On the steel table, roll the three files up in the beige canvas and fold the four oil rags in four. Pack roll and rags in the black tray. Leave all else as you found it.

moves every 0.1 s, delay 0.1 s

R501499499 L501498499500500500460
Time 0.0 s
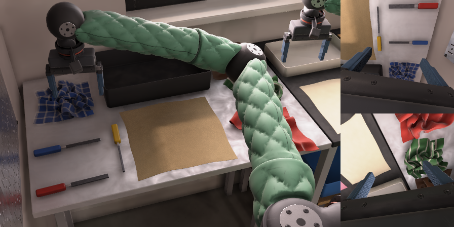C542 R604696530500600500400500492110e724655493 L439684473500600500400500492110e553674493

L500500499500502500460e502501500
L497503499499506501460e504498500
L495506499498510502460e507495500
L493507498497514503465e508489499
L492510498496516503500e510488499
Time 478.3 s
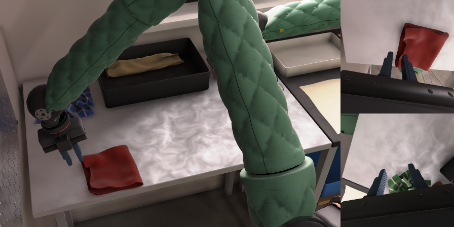C542 R556706504501600500412500548050e680624490 L436721447517598505594482528020e518580435

L516499504499501503500
L525498506499501504500
L529499507499500505500
L531499509499500505500
L531500509498500505500
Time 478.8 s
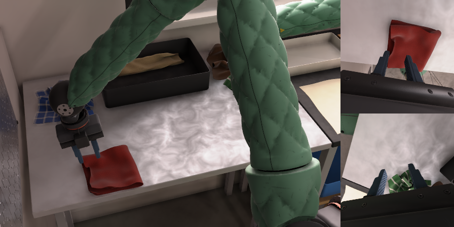C542 R557706504500600500412500548050e680624490 L448722451510599503595490528036e532578438

L531502508498500505500
L531504508499500505500
L530507508499500505500
L528509507499500505500
L525511506499500504500
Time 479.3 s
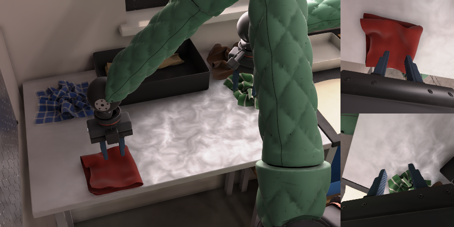C542 R557706504500600500412500548050e679624490 L464726456500600500596500528036e550578443

L521510505499500503500
L516508504499500502500
L511505502
L506502500
hold
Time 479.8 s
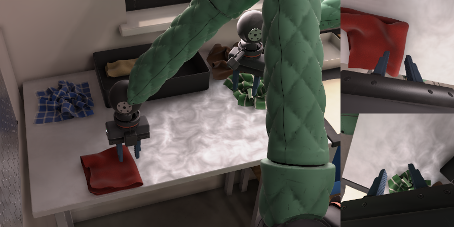C542 R556706504500600500412500548050e679624490 L471730458497600499596503528036e556580446

L501498499
hold
L501499499500500501500
L502505498
L503511497500500502500
L503513497
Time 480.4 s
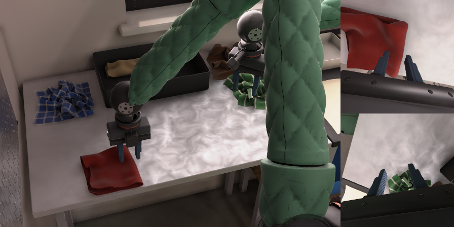C542 R557706504500600500412500548050e679624490 L471732458496600499596504528036e555581446

L503512497500500502500
L502507498
hold
L502498499
hold
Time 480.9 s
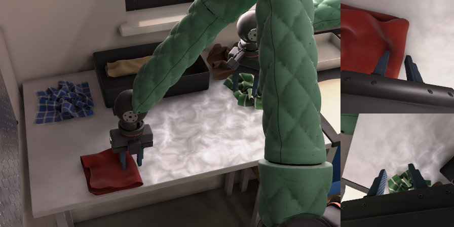C542 R556706504500600500412500548050e679624490 L472737457494600498596506528036e554582447

L501499499
L500502499
L501504499499500499500
L501502499
L501500499500500500500
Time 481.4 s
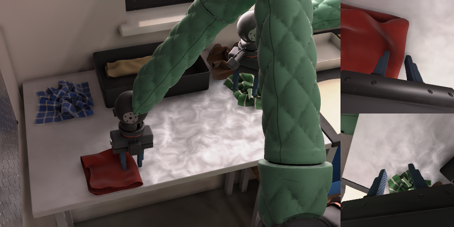C542 R556706504501600500412500548050e679624490 L472738457495600498596506528036e553583449

hold
L501498499
hold
L501500499
L501501499
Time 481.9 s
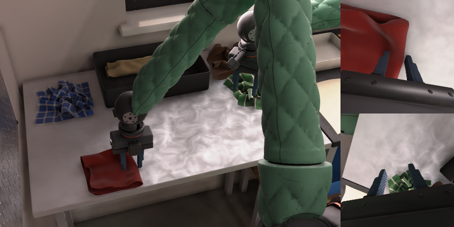C542 R557706504500600500412500548050e679624490 L472738457494600498596506528036e552583449

L501501499
L501501499
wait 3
L500501499500500500493
L499501499
L498500498
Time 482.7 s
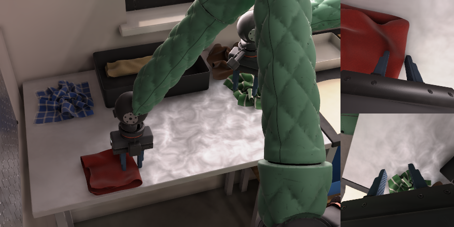C542 R557706504500600500412500548050e679624490 L472739457494600498596507528029e552583449

L498501498500500500493
L498501498
L498501498500500500493
L497500498
L497501498501500499493
